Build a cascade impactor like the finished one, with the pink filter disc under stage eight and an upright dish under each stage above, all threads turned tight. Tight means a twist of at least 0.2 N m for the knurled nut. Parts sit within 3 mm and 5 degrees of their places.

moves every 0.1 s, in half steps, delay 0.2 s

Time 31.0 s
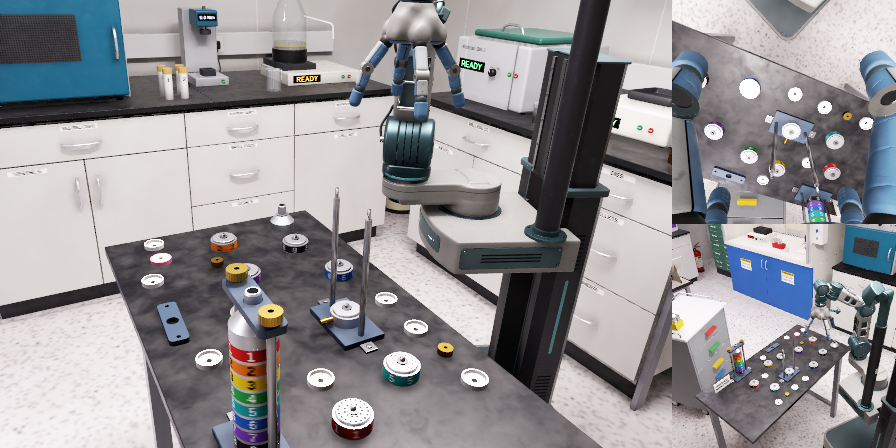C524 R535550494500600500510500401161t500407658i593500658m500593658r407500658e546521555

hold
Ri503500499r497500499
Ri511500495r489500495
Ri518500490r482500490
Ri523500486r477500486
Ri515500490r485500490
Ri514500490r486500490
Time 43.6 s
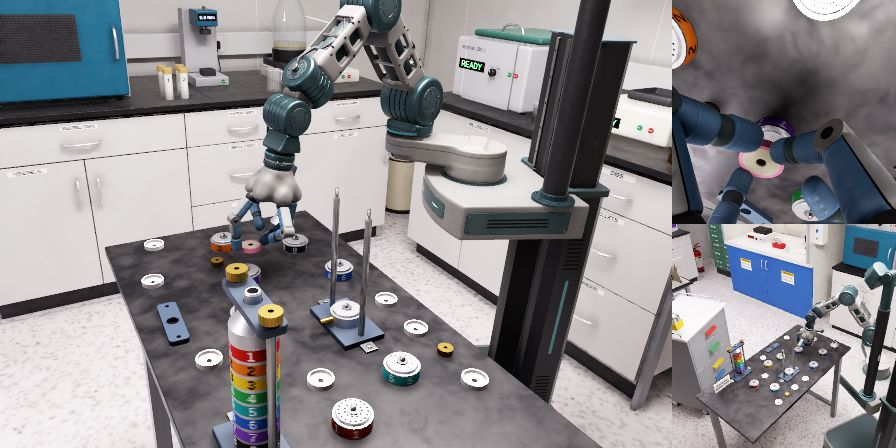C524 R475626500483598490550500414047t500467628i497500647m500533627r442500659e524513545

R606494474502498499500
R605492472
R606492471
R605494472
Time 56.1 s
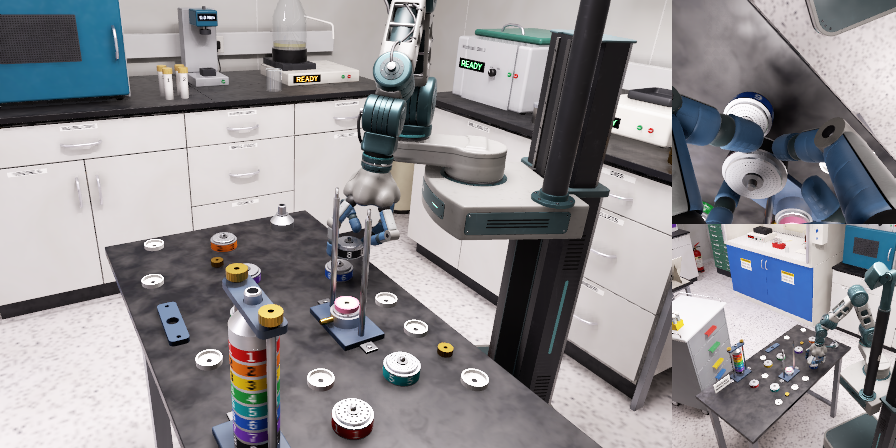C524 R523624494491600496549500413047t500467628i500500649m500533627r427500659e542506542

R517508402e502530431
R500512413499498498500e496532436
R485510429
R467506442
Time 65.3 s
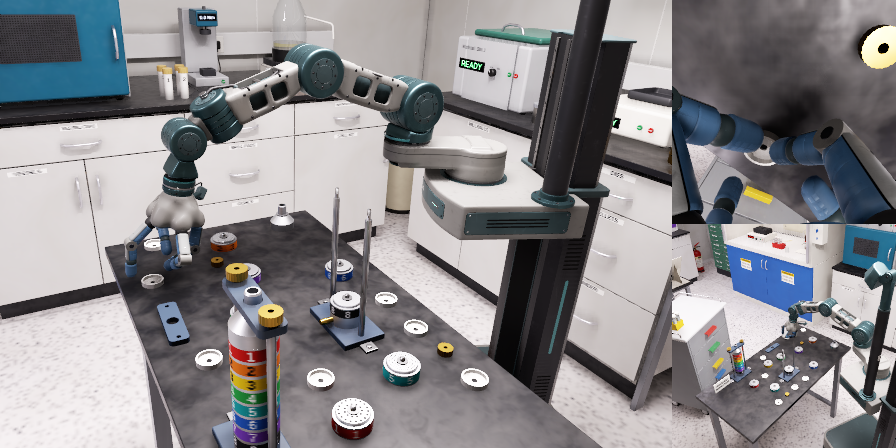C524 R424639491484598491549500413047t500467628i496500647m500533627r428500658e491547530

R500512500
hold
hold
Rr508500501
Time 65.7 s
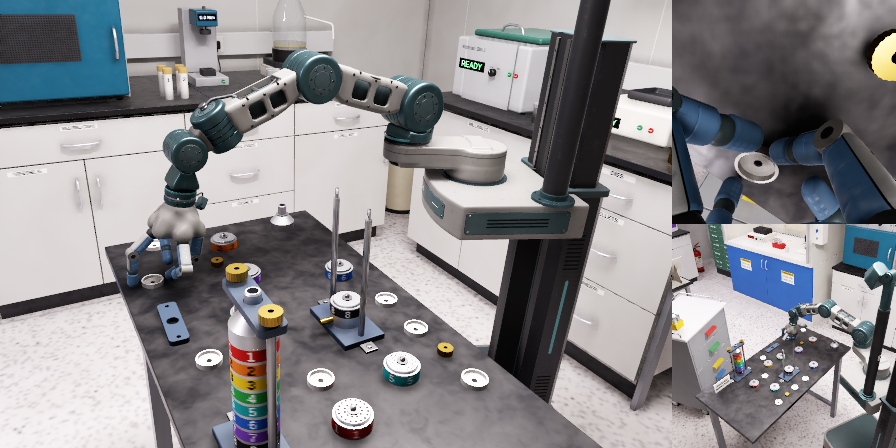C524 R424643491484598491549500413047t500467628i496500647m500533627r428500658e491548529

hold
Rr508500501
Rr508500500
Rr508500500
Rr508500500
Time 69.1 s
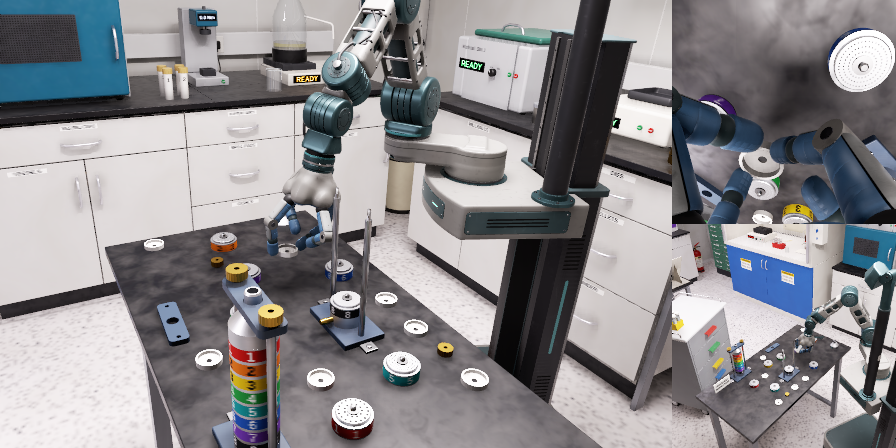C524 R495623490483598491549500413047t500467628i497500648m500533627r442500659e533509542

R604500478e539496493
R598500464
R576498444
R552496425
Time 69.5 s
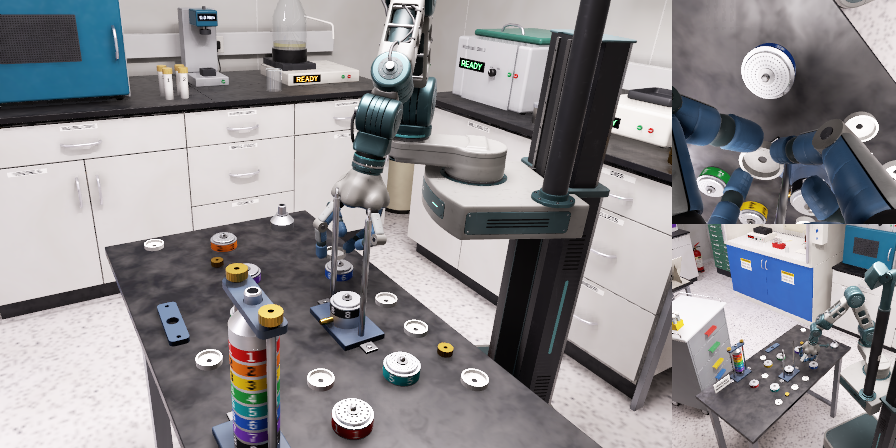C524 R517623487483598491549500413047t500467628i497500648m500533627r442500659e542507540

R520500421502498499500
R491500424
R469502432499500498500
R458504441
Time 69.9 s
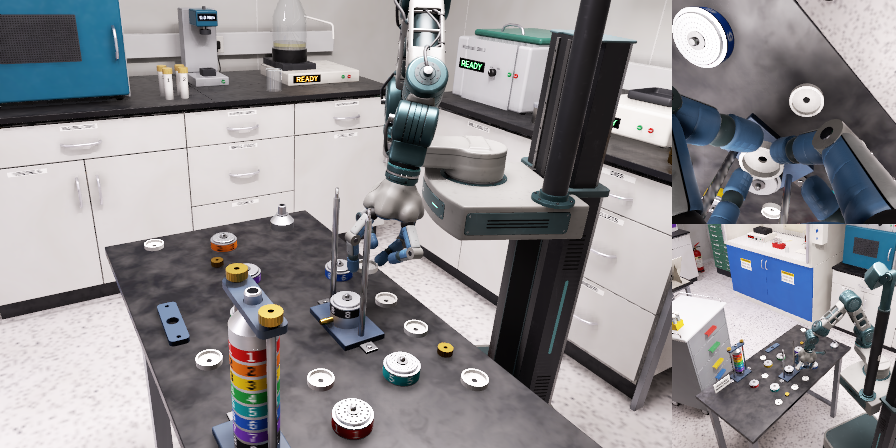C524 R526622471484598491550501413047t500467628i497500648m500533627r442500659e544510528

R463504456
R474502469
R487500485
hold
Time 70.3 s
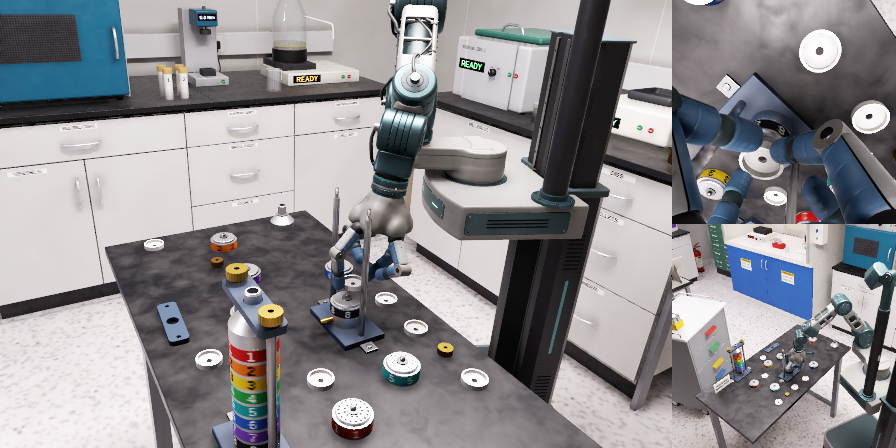C524 R518623460484598491549500413047t500467628i497500648m500533627r442500659e540514520

R500500500
hold
hold
R500506500
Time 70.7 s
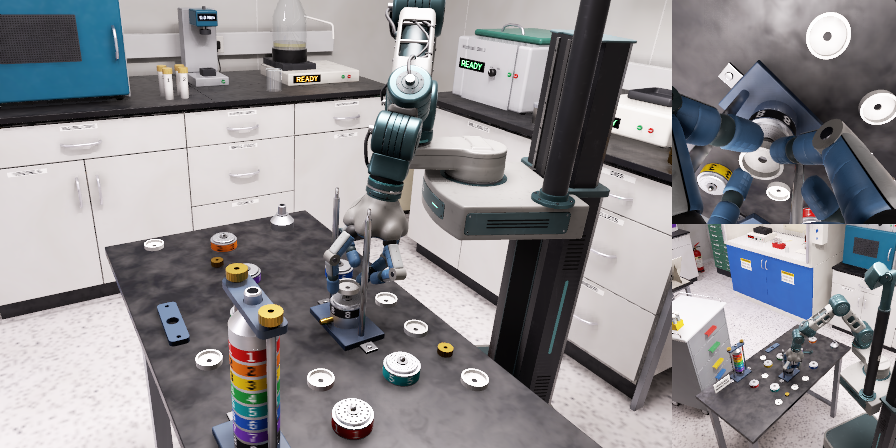C524 R517623459484598491549500413047t500467628i497500648m500533627r442500659e540514520

R500512500
R500514500502500499500
R500512500
R500510500
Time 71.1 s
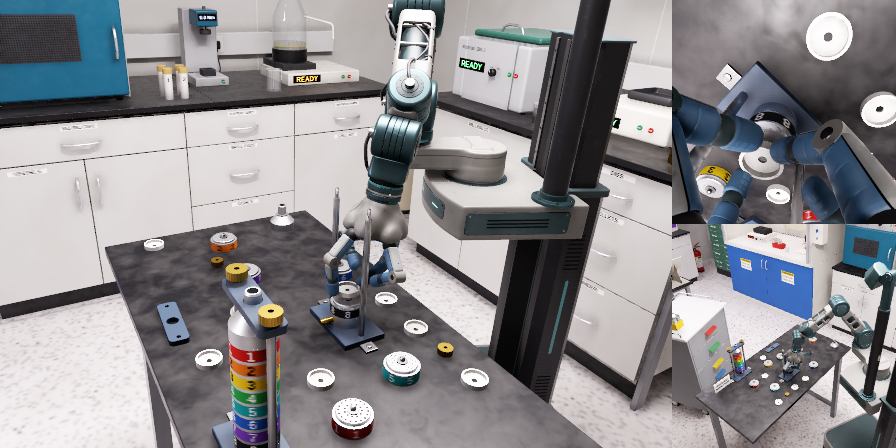C524 R517625459484598491549500413047t500467628i497500648m500533627r442500659e540515518

R500508500
R500506503
R500504503
R500502500
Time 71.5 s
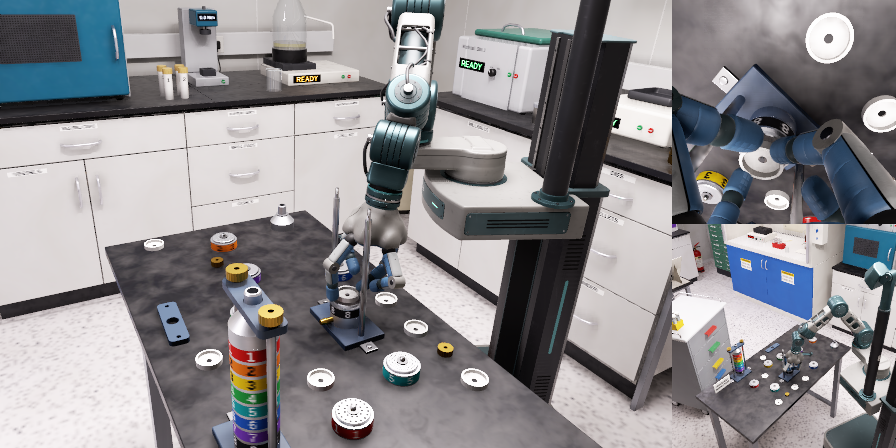C524 R517627459485598492549500413047t500467628i497500648m500533627r442500659e539516518

hold
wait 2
Ri505500504r492500500
Ri506500504
Ri506500504
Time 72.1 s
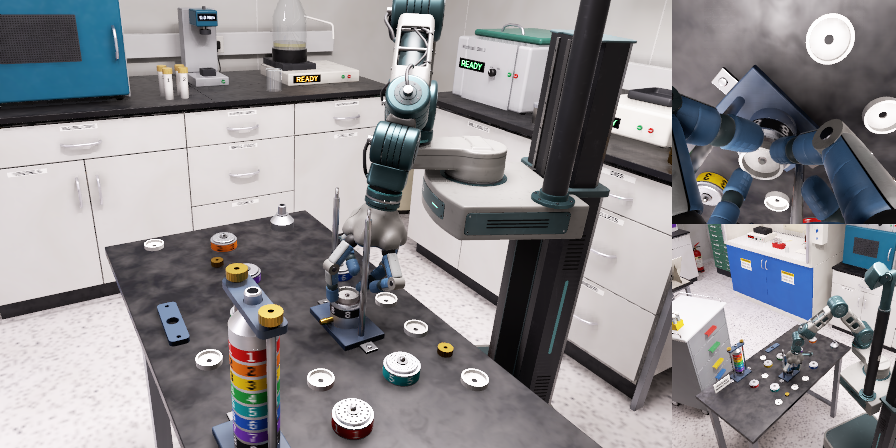C524 R517627459485598492549500413047t500467628i497500648m500533627r442500659e539516517

Ri504500503r492500499
Rr493500499
Rr493500499
Rr495500500
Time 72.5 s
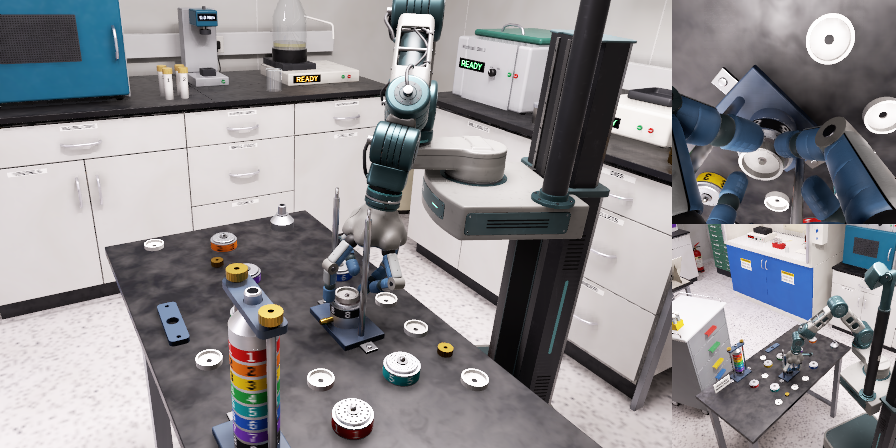C524 R517628459485598492549500413047t500467628i503500652m500533627r433500658e539516517

hold
Rr497500500
Rr497500500
Rr497500500
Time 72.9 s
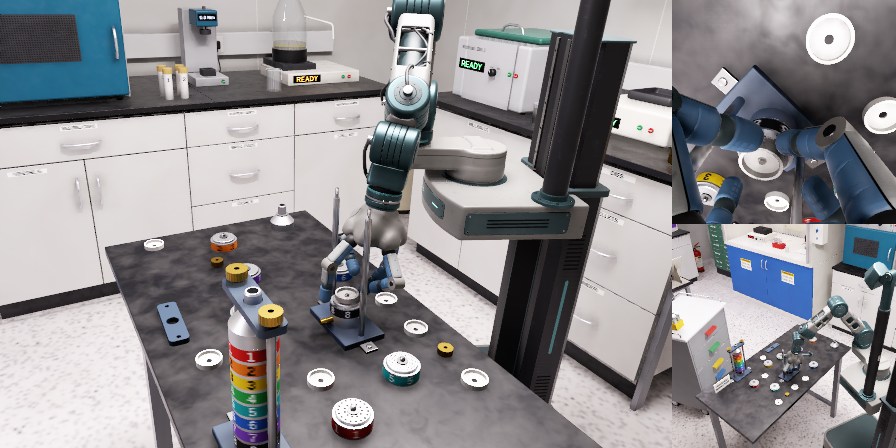C524 R517628459485598492549500413047t500467628i504500653m500533627r425500658e539516517

Rr497500500
Rr497500500
Rr497500500
Rr497500500
Rr497500500
Rr497500500
Rr497500500
Rr497500500
Rr497500500
Rr497500500
Rr497500500
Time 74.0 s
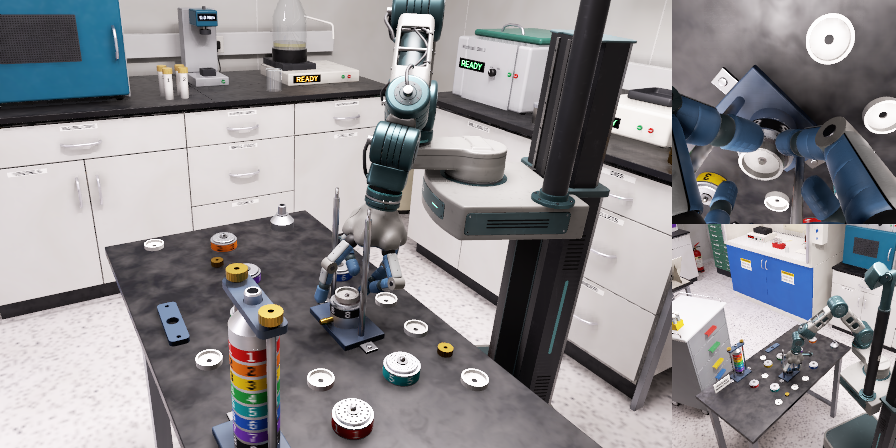C524 R517628459485598492549500413047t500467628i504500653m500533627r417500658e539516517

Rr497500499
R505488503
R513476510
R535472526r499500500
R554480543
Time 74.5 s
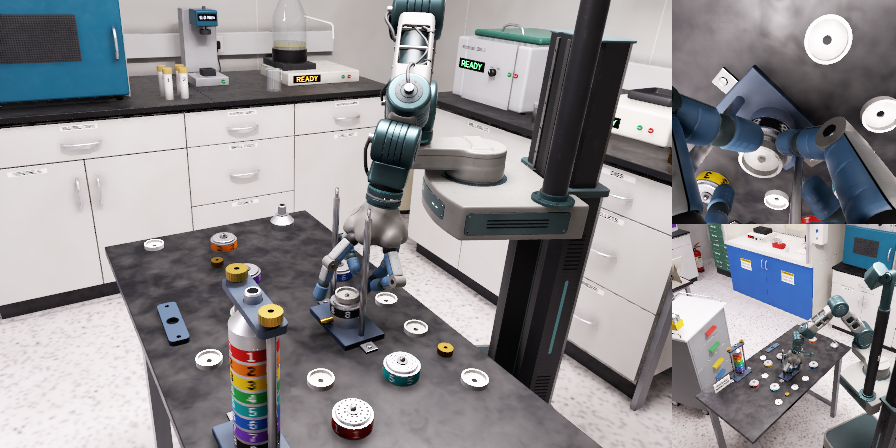C524 R518625460485598491549500413047t500467628i504500653m500533627r413500657e540515519

R553486566502500496500
R535490585505502493500
R511492588505502493500
R490492579505500493500
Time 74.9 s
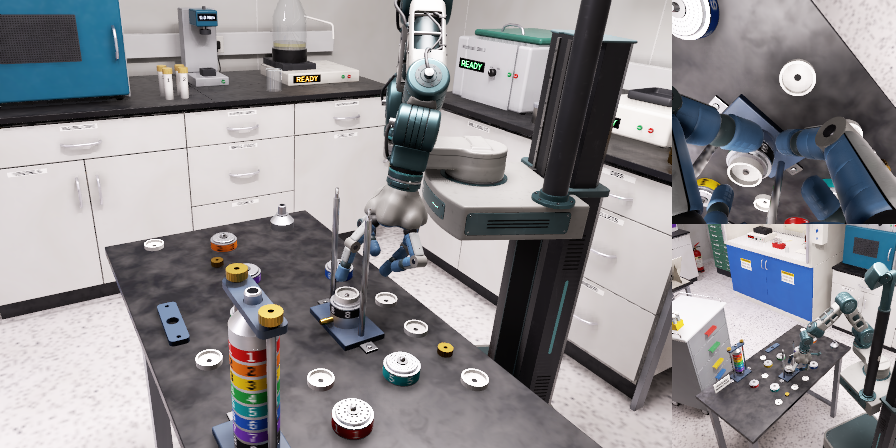C524 R528622473486599492549500413047t500467628i504500653m500533627r413500657e544509531

R459492563
R426492552502500496500
R406494537
R398492525502500499500
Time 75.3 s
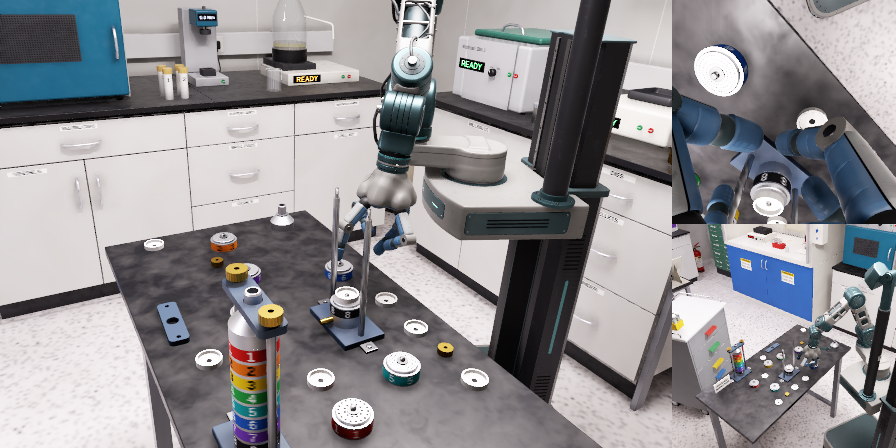C524 R521620487490599494549500413047t500467628i504500653m500533627r413500657e541506542

R396492519
R395492518
R395492518
R396492519
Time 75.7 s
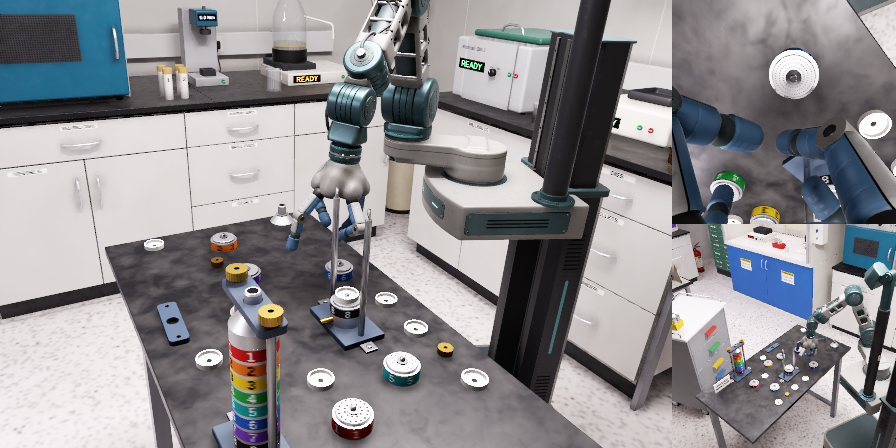C524 R499618492491599495549500413047t500467628i504500653m500533627r413500657e533508544

R400492518e457522505
R408494518
R426496515
R445496509
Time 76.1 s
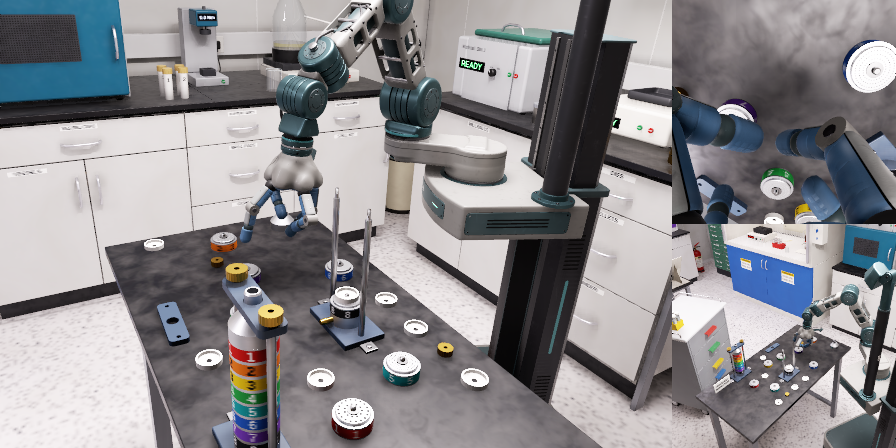C524 R477617496491599495549500413047t500467628i504500653m500533627r413500657e523512544

R470496504
hold
hold
hold
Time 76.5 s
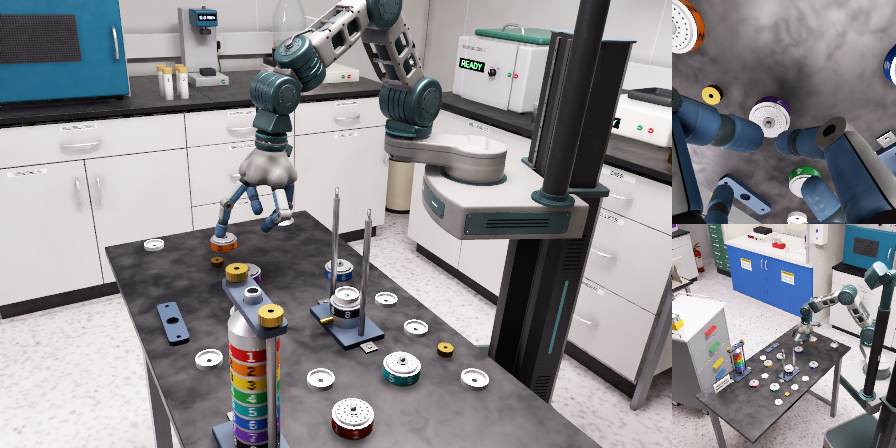C524 R470616497491599495549500413047t500467628i504500653m500533627r413500657e520514544

R500520500
R500544500
R502562499
R502568499
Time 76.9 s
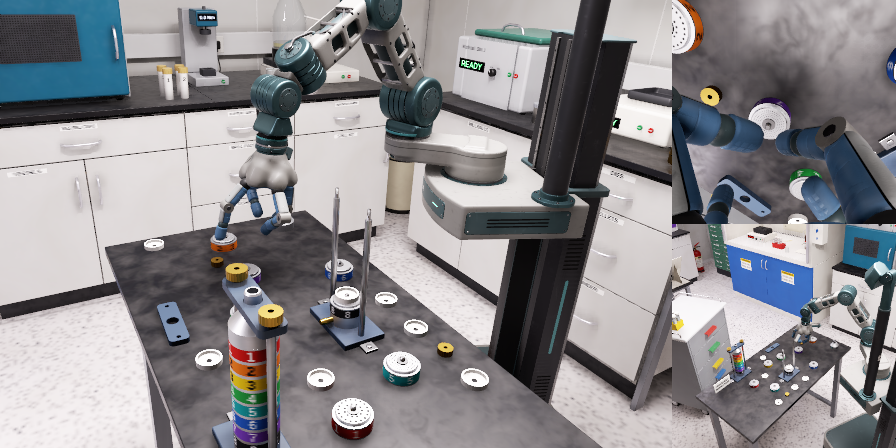C524 R470621497490599495549500413047t500467628i504500653m500533627r413500657e518515543

R500566500
R500560500
R500548500
R500538500
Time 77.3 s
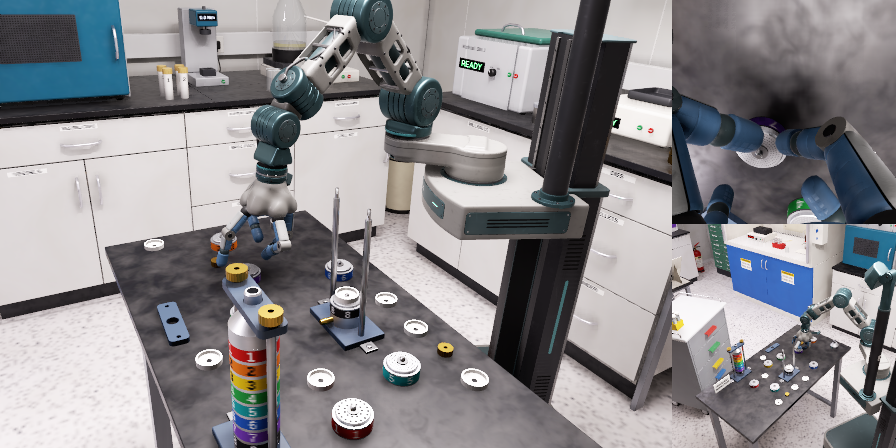C524 R470635497491599495549500413047t500467628i504500653m500533627r413500657e514521538

R500528500
R500518500
R500508500
Ri501500501
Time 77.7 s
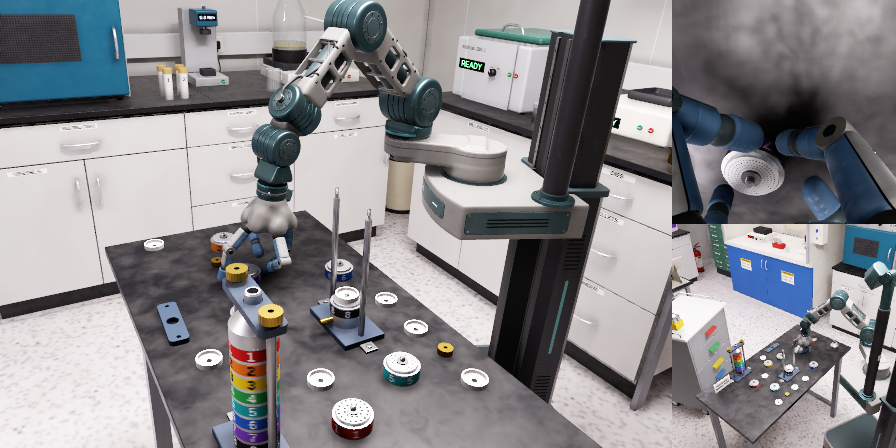C524 R470641497490599495549500413047t500467628i503500652m500533627r413500657e512524536

Ri502500503
hold
Rr503500500
Ri496500496r508500502
Ri497500497r508500502
Rr508500501
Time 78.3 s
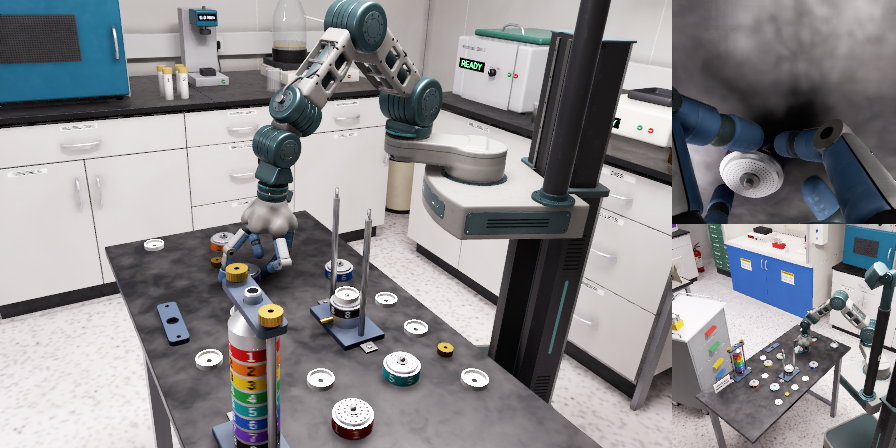C524 R470641497490599495549500413047t500467628i501500652m500533627r415500658e512524536

Ri498500497
Rr505500500
Ri499500499r505500500
Rr505500500
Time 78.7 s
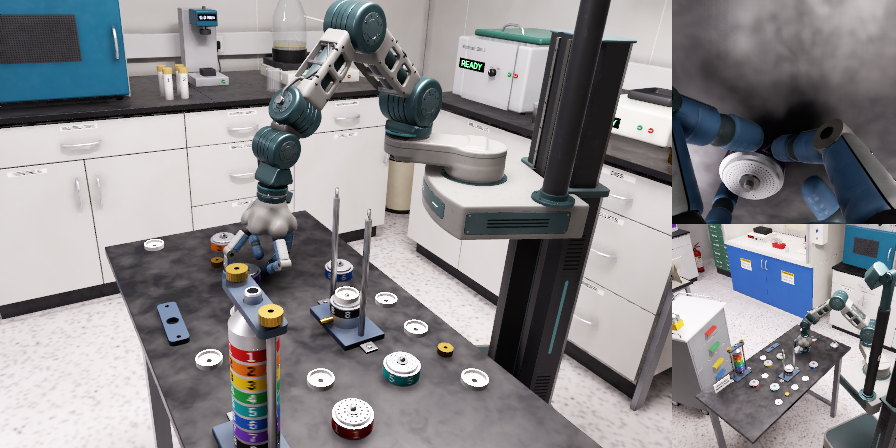C524 R470641497490599495549500413047t500467628i498500648m500533627r424500659e512525536

Rr506500500
Rr506500500
Ri498500499r507500500
Ri497500498r508500500
Ri496500497
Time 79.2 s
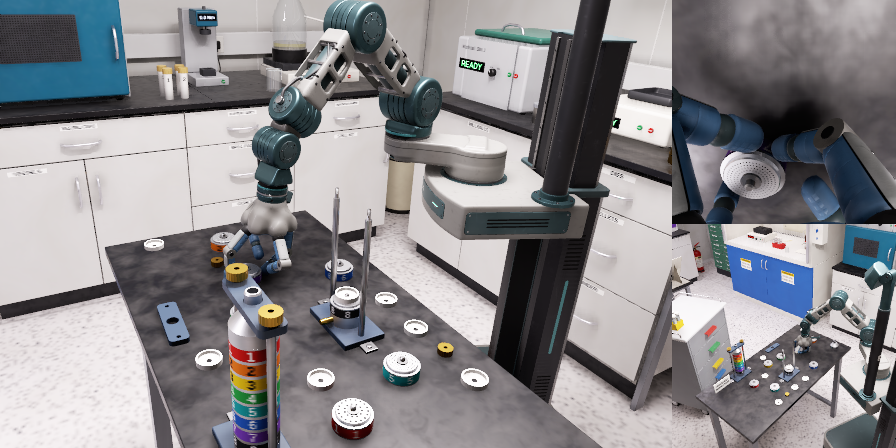C524 R470641497490599495549500413047t500467628i499500649m500533627r426500659e512524536

Ri495500496
R500496500
R500490500
R503476500
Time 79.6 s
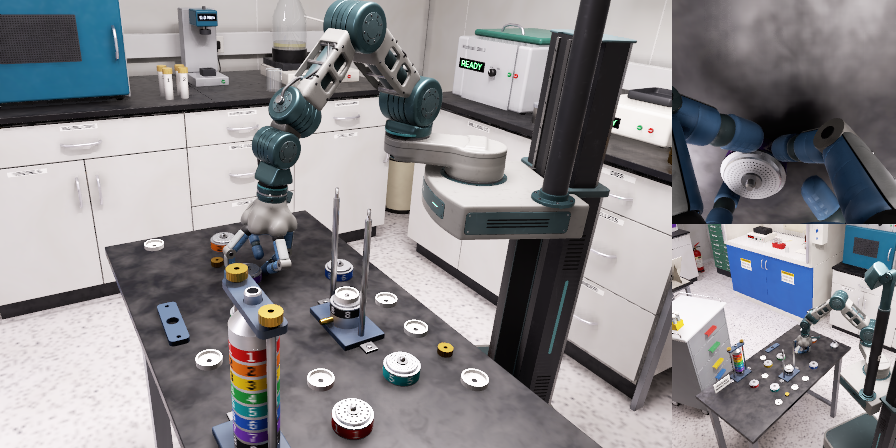C524 R470641497490599495549500413047t500467628i499500649m500533627r427500658e512524536

R510462499
R530452496
R555450491
R581458484502500499500
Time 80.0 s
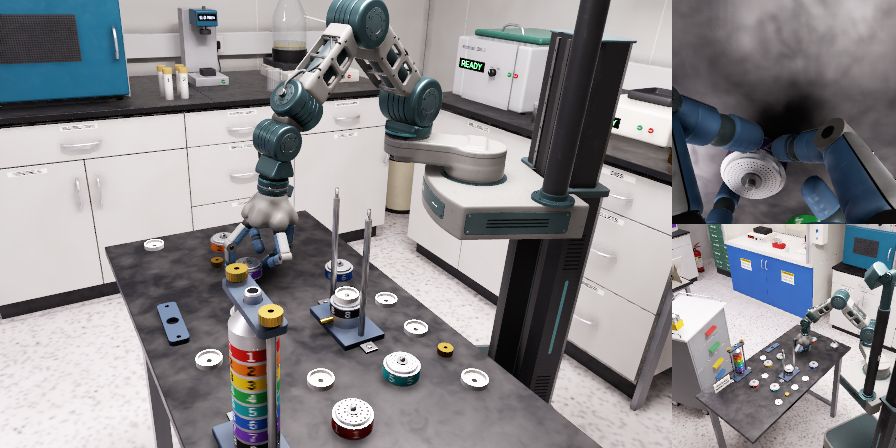C524 R471635497490599495549500413047t500467628i499500649m500533627r427500658e516520538

R600468482
R607476481
R607480481
R607482481500500497500
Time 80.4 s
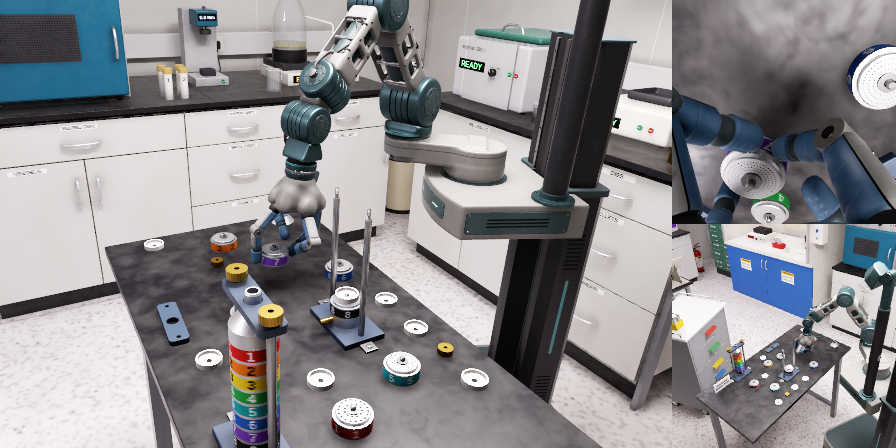C524 R489627493490599495549500413047t500467628i499500649m500533627r427500658e528512540

R605482479e545488504
R606482476
R602480472
R585478449503498497500
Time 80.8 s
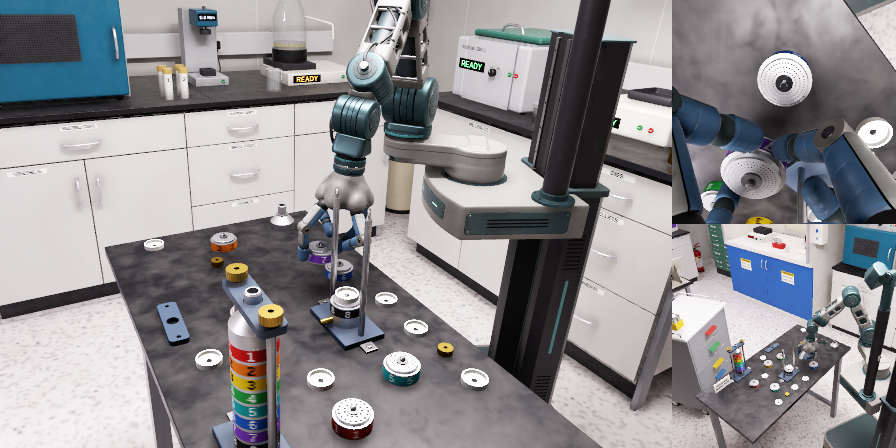C524 R512623489491599495549500413047t500467628i499500649m500533627r427500658e538508541

R560478426
R526484410500500497500
R496492409
R471504422
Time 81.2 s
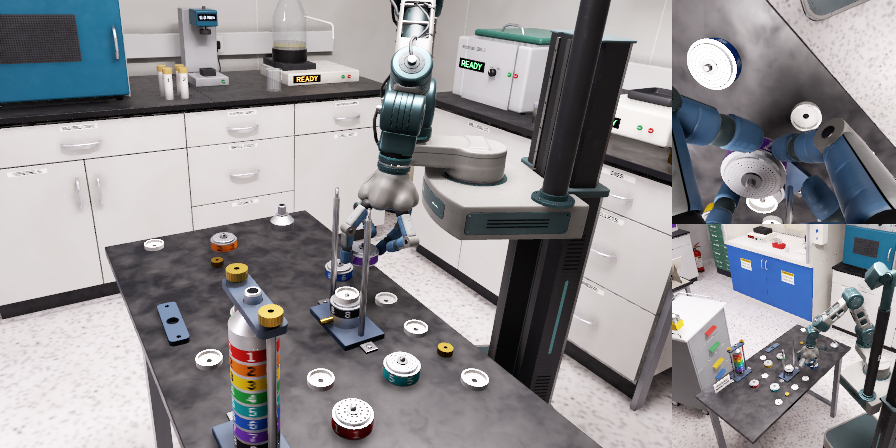C524 R528618477492600496549501413047t500467628i499500649m500533627r427500658e542508532

R457516440
R458520459
R468516477498500501500
R482508491
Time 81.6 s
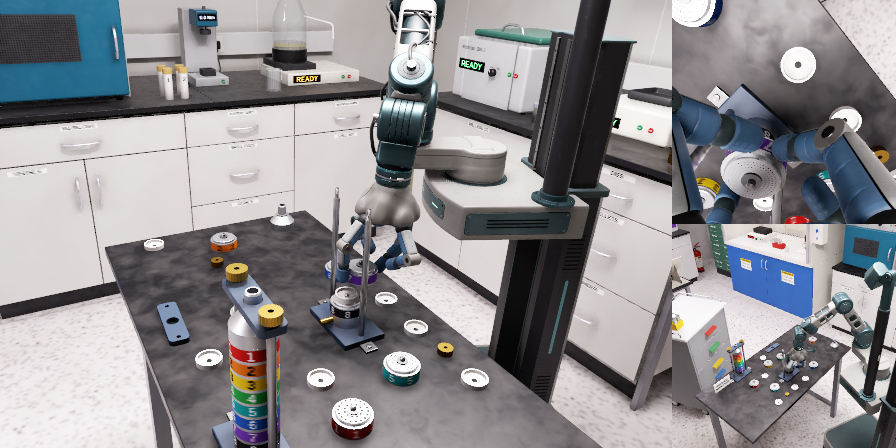C524 R522620462493600496549500413047t500467628i499500649m500533627r427500658e539513520

hold
hold
R500500500498500501500
hold
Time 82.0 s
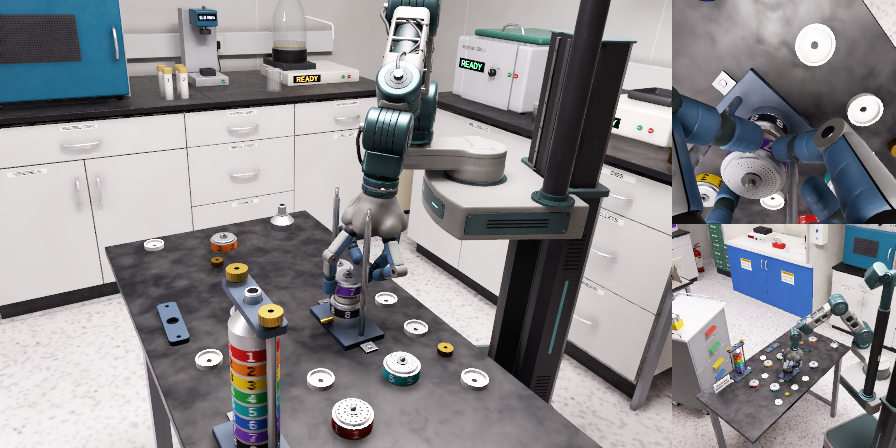C524 R519622459492600496549500413047t500467628i499500649m500533627r427500658e538514519

hold
R500508503502500499500
R498516501
R500520500
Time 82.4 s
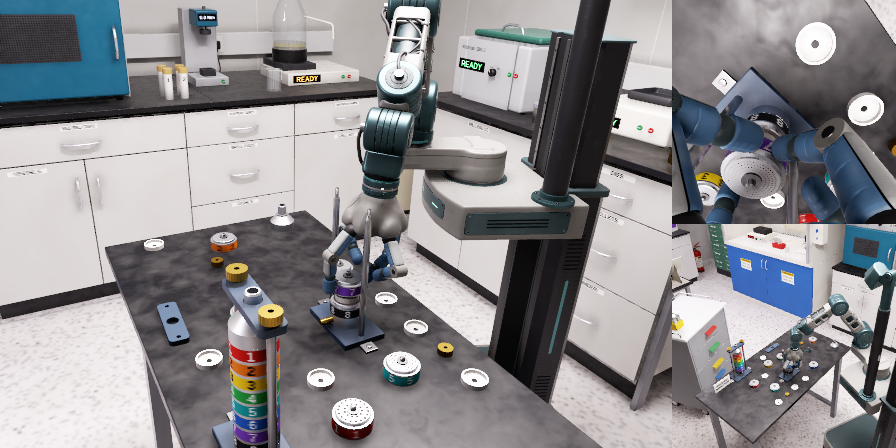C524 R519622459492600496549500413047t500467628i499500649m500533627r427500658e538515518

R500518500
R500514500500500500500
R500512500
R503510500
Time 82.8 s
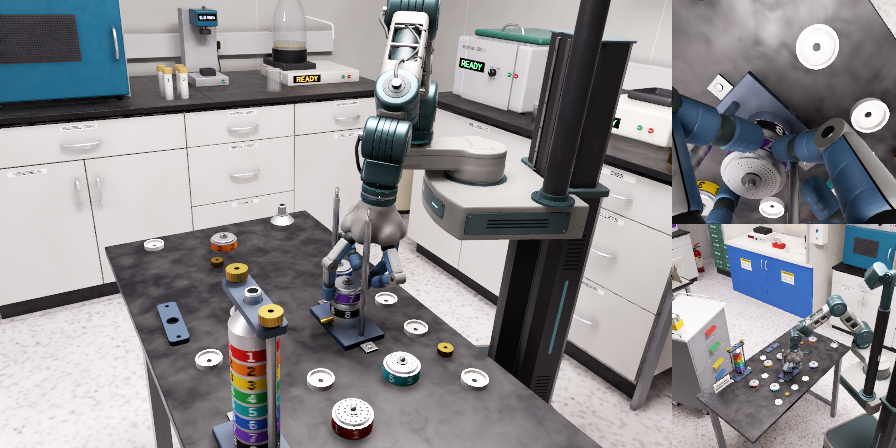C524 R518626460493600496549500413047t500467628i499500649m500533627r427500658e537516516

R501508502
hold
hold
hold
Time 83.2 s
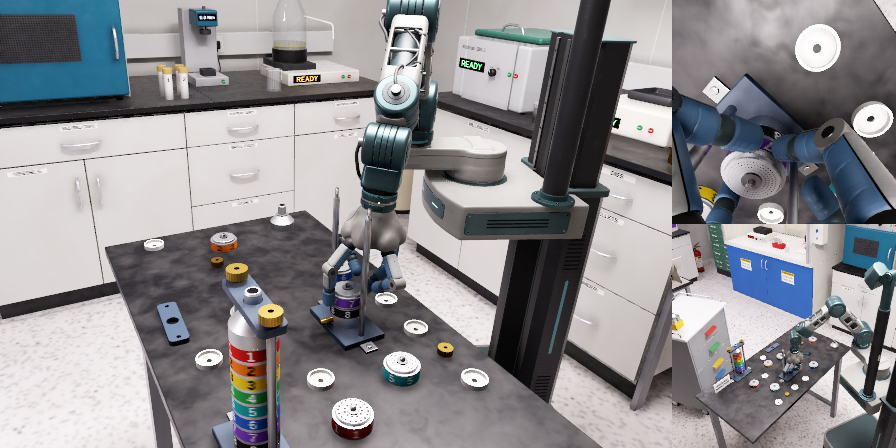C524 R519628460493600496549501413047t500467628i499500649m500533627r427500658e537517516

Ri508500506r497500501
Ri511500507r498500501
R500500500i513500507
Ri508500505r496500500
Ri502500503r494500500
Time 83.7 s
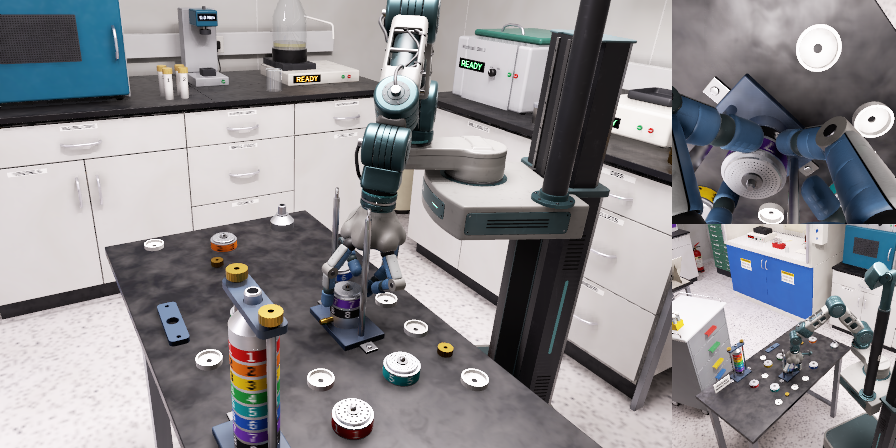C524 R519628460493600496549500413047t500467628i508500655m500533627r425500659e537517516

Rr493500499
Rr493500499
Rr493500499
hold
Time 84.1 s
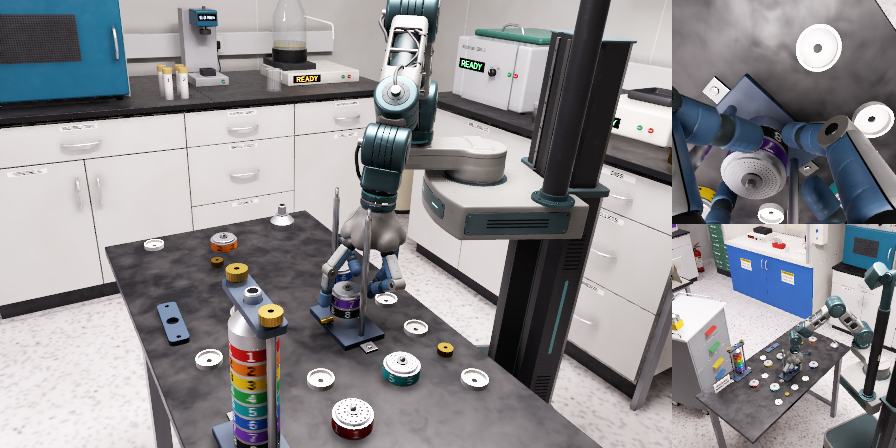C524 R519628460493600496549500413047t500467628i510500658m500533627r418500658e537517516

hold
hold
Rr499500500
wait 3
R500480500
R503460503
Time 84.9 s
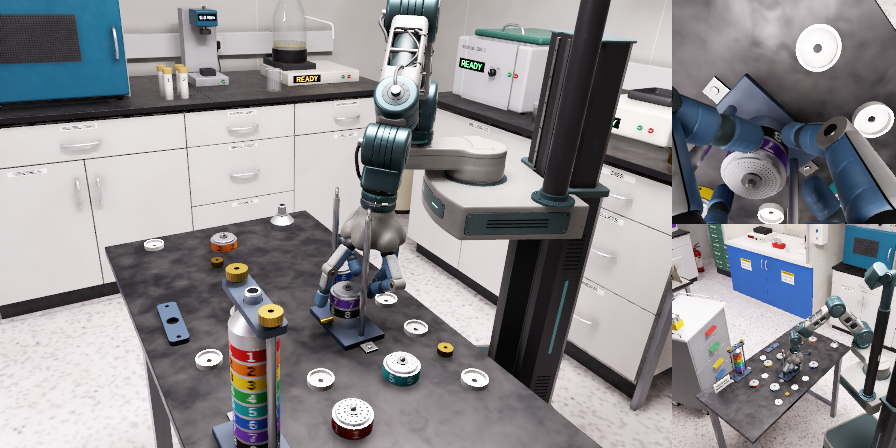C524 R519628460493600496549500413047t500467628i510500658m500533627r413500658e537517516

R509448508
R518448519500500503500
R538462539497500505500
R556482560496500508500
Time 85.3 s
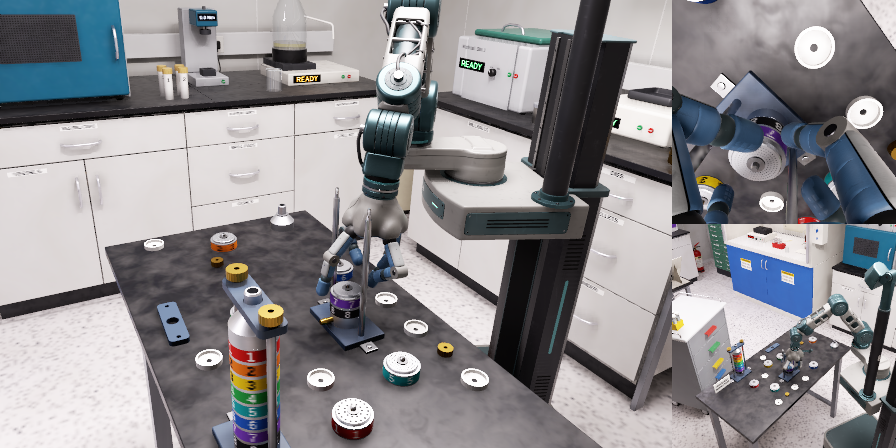C524 R520620461492600496549500413047t500467628i510500658m500533627r413500658e539512522

R565506571496500508500
R564524569496500508500
R551528554497500505500
R537522537498500504500
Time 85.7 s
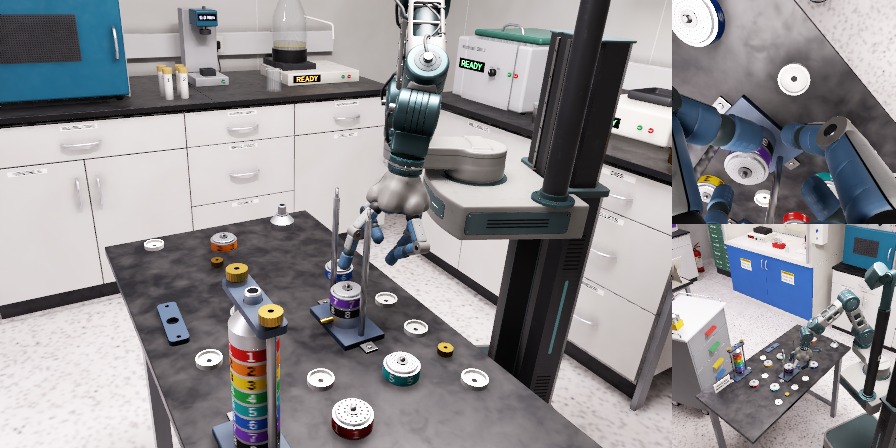C524 R532618473486599493549500413047t500467628i510500658m500533627r413500658e546506534

R517512520
R505504506500500500500
hold
hold
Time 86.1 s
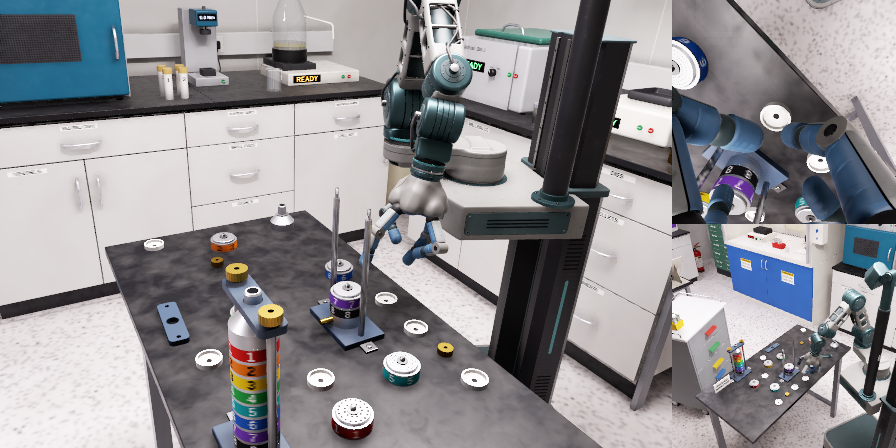C524 R538622480483598491549500413047t500467628i510500658m500533627r413500658e548506536

Ri493500495r502500500
Ri492500495r503500500
Ri492500495r503500500
Ri493500495r504500500
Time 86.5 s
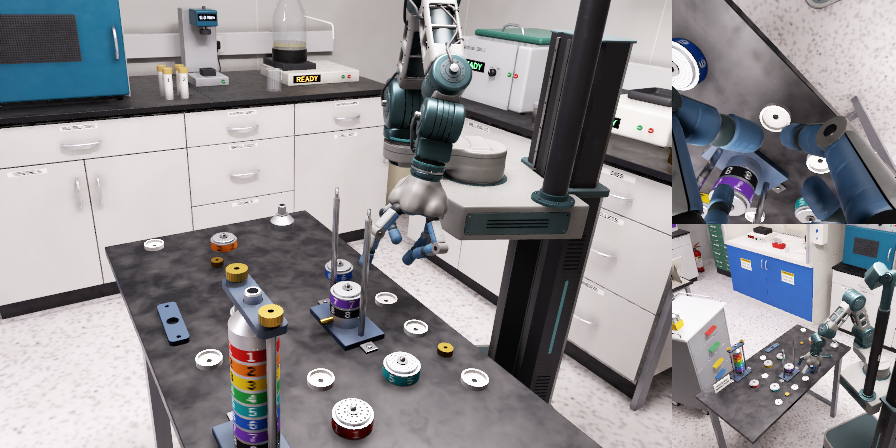C524 R538622480484598491549500413047t500467628i505500655m500533627r414500658e548506536

Ri495500496r504500500
Ri496500496r504500500
Ri497500496r504500500
Rr504500500
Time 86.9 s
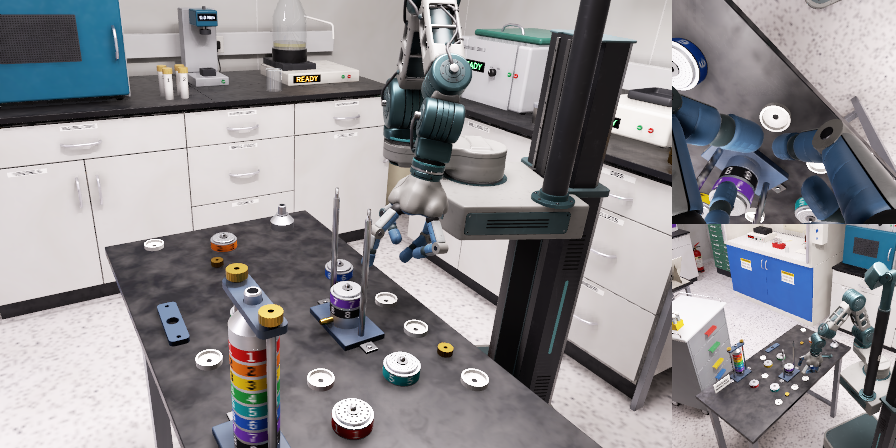C524 R538622480484598491549500413047t500467628i499500650m500533627r419500658e548506536

Rr504500500
Rr504500500
Rr504500499
Rr504500499
R500504500r502500500
R503524500r501500500e504516489
